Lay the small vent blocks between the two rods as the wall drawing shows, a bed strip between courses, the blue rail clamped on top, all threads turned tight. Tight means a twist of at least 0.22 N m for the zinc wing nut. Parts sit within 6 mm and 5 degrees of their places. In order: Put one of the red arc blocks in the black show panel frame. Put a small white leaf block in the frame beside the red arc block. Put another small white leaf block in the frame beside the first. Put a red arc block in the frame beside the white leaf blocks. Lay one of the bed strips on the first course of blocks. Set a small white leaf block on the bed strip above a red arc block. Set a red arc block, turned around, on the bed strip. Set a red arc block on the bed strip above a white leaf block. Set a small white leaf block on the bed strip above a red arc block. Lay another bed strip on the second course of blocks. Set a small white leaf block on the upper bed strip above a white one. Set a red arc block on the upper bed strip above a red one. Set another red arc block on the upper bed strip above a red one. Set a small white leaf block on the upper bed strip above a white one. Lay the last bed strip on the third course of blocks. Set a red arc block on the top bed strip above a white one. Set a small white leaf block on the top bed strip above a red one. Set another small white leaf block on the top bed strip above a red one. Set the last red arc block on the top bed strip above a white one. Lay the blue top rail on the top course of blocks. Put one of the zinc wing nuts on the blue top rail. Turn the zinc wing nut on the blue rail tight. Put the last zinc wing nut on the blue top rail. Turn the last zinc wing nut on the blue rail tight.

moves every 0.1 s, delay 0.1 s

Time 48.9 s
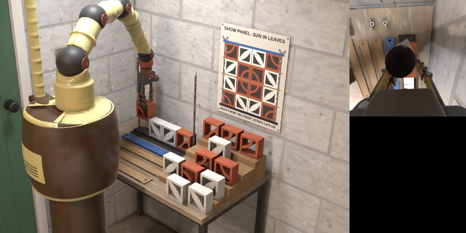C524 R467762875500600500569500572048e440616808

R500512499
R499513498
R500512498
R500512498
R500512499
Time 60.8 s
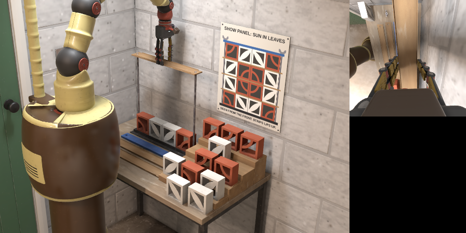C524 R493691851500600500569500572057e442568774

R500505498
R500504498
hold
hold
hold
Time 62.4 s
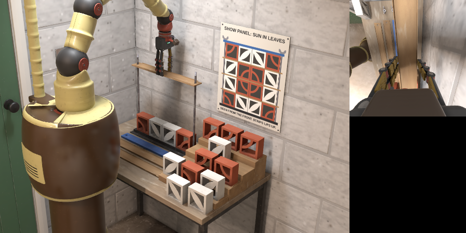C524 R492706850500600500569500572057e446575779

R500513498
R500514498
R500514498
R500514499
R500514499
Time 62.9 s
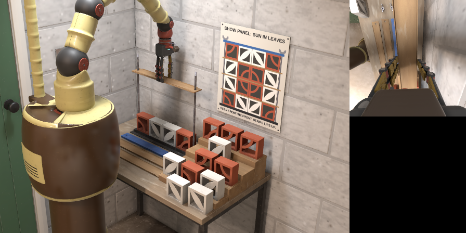C524 R493715850500600500569500572057e447579782

R499514498
R499513498
R500513499
R500513498
R500514498
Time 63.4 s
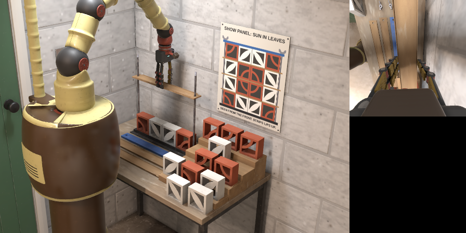C524 R492723850500600500569500572057e449584785

R500514498
R500514498
R499514498
R499513499
R500513499
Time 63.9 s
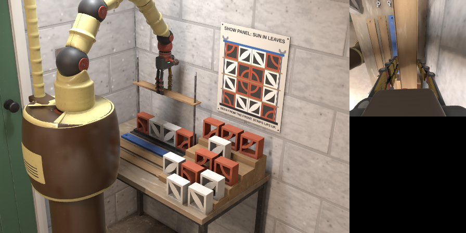C524 R492732850500600500569500572057e451589787

R500513498
R500514498
R500513499
R500514498
R500514498
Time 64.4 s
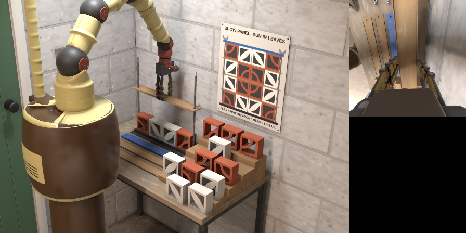C524 R492740850500600500569500572057e453594790

R500514498
R500513498
R499514498
R500513499
R499514499
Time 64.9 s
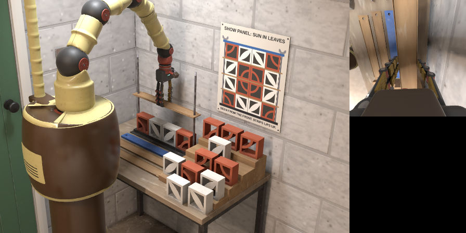C524 R492748850500600500569500572057e454600792

R500514499
R500513499
R500513498
R500513498
R500514498
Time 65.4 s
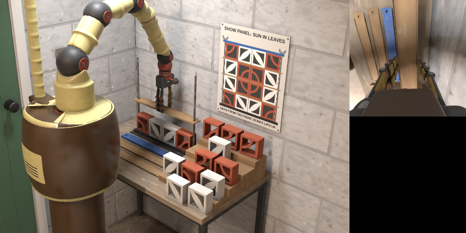C524 R492757850500600500569500572057e456606795

R499514498
R499514499
R500513499
R500514498
R500513498
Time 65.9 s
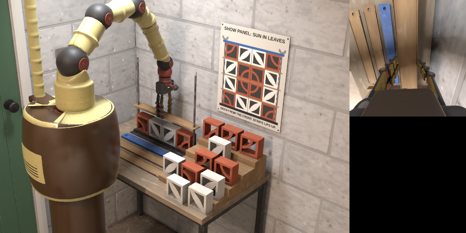C524 R492765850500600500569500572057e457613797

R499514498
R500513499
R500512498
R500509498
R500505499
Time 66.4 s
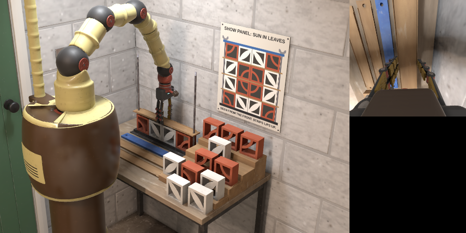C524 R492773850500600500569500572057e458619798

hold
hold
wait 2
R500500498500500500517
hold
hold
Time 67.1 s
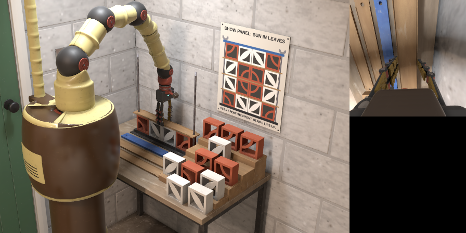C524 R492774850500600500569500572057e459619799

hold
hold
hold
hold
hold
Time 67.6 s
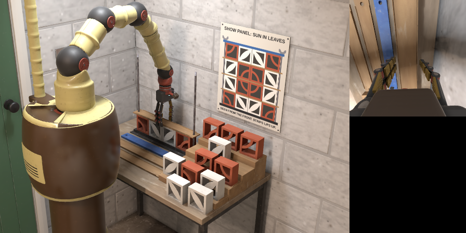C524 R493775850500600500569500572074e459620799

R499496499
R500491499
R499484499
R495480498
R488479498500500499494
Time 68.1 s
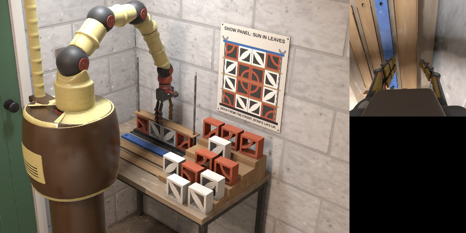C524 R492771850500600500569500572074e457615798

R475482496
R462486496
R452491494
R448494494500499501500
R447496494
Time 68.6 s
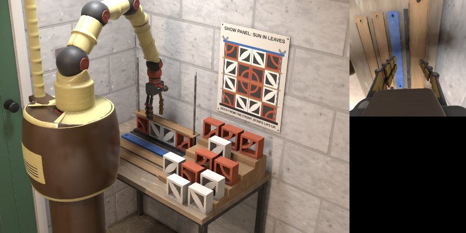C524 R474764848501600500569499572068e445605798

R447498493
R447499493
R447499493
R447498493
R446499493500499501500
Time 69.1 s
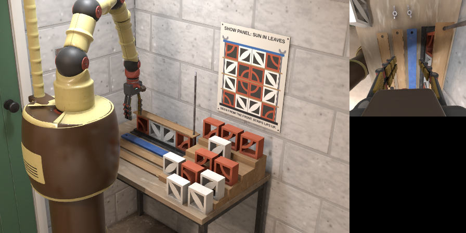C524 R446764846501600500569499573068e429600801

R446499494
R447500493
R447500493
R447500493
R446500494500499501500
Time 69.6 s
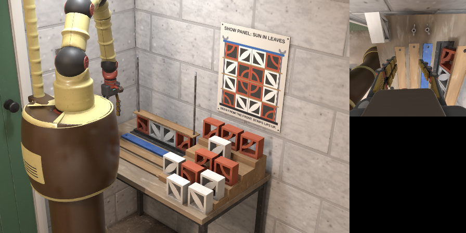C524 R418765843501600500568499573068e410598802

R447502493
R450504494
R455506494
R463510495
R473513496
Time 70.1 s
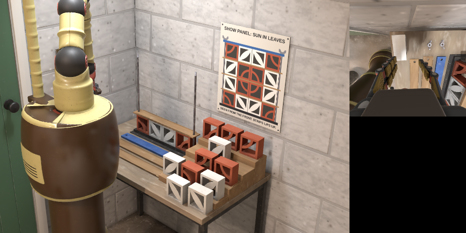C524 R392767841501600500567499574068e393601803

R485514497
R495511499
R499506498
R500501499
hold
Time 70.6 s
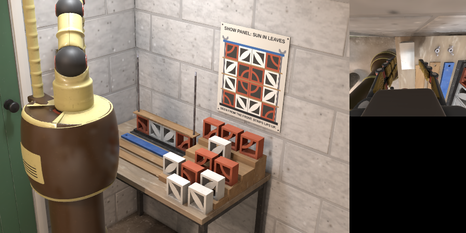C524 R386774840500600500568500574068e391605804

hold
R500505499
R500513499
R500521498500499500500
R500523499
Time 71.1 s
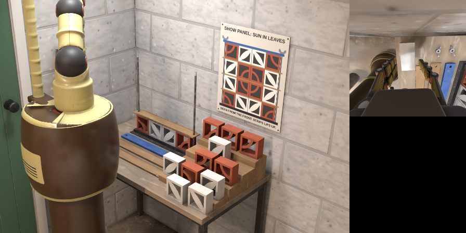C524 R386778840500600500567500574068e390610807

R500520498
R500513499
R500505498
R500501498
hold
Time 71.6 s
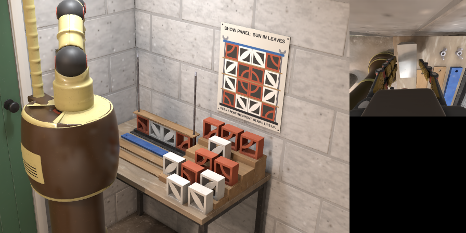C524 R386786840500600500567500574068e390616809

R500498499500500500470
hold
hold
hold
hold
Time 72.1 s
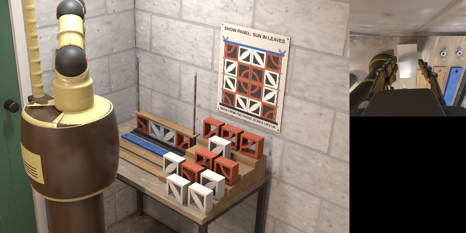C524 R386786840500600500567500574060e390616809

hold
hold
hold
hold
hold
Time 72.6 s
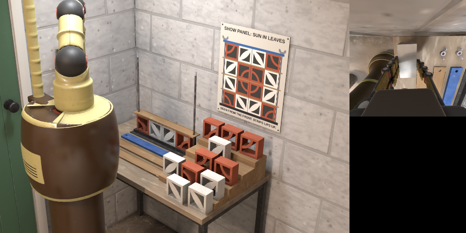C524 R386786840500600500567500574049e390616809

R500497499
R500492499
R501486499
R507477501
R516472502
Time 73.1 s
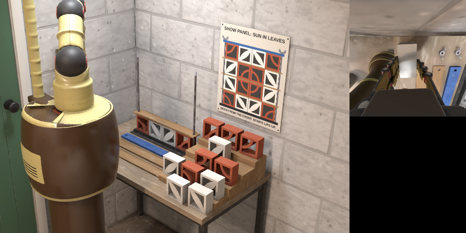C524 R387782840500600500567500575049e391613807

R528468505501501500500
R538469507
R544472509500501500500
R547475510
R548476511
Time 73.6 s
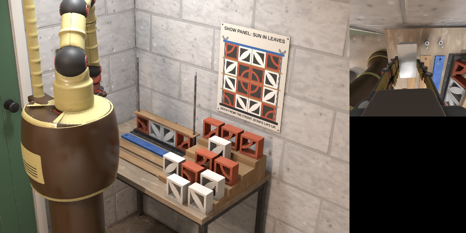C524 R407768844500600500568500574048e406602804

R548477511
R548477512
R548477513500501499500
R548477513
R548477514
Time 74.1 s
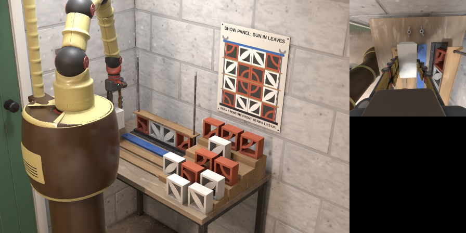C524 R432758851500600499568501573048e421597801

R548477515501501500500
R548478516
R547479518
R545480520
R540482524
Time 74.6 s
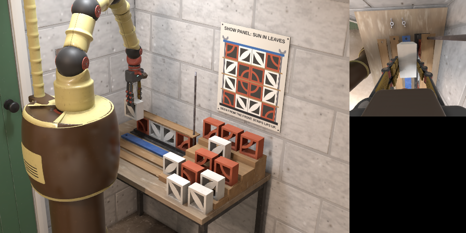C524 R457749860499600499569501573048e434596799

R534486526
R524493525
R516499522
R507505513
R502507505
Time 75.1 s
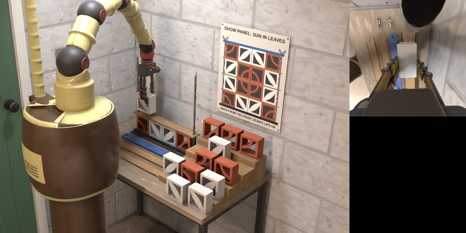C524 R470748872500600499569501573048e440604803

R500503500
R500497499
hold
hold
R498499501
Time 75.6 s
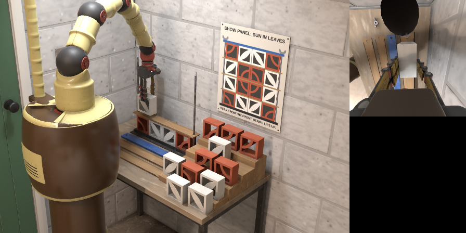C524 R470750872500600500569500573048e440605804

R495501503
R494502504
R494502503
R496502501
R498503500
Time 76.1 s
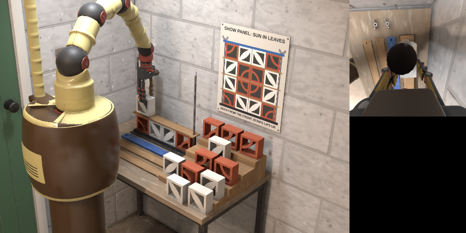C524 R467753875500600499569500573048e439608805

R500502499
R500501499
R500499498
hold
hold
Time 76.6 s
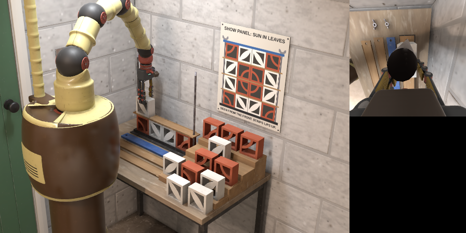C524 R467755875500600500569500573049e439609806

R500496499
hold
hold
hold
R500496498
hold
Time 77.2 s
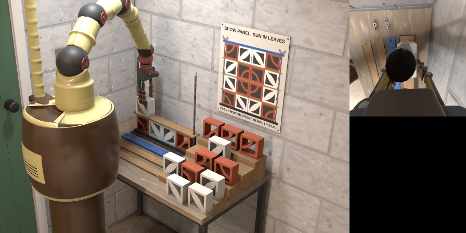C524 R467755875500600500569500573048e439609806

hold
hold
R500498498500500500517
hold
hold
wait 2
